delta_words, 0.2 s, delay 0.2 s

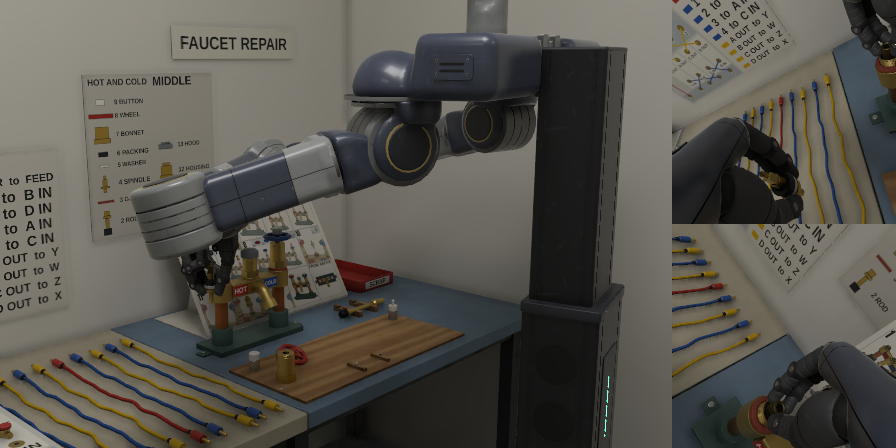R -223 395 1490, 0 100 0, -95 0 31, 5, tips 14 37 125, 25 59 126, 7 57 125, -9 40 63, -21 39 56. L -211 372 1283, 0 100 0, 92 0 -40, 12, tips 16 -32 124, 23 -59 126, 7 -57 125, -10 -43 55, -22 -41 51. Base. Camera 1380, 0 20 98, 100 0 0

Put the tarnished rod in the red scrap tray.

R up 6 tipaway 0 close 5t503514495i498492497m499496498r500500495l500501496 L right 0 tipaway 0 close 12t501484495i499511496m499505498r500500500l500500500 B500500500
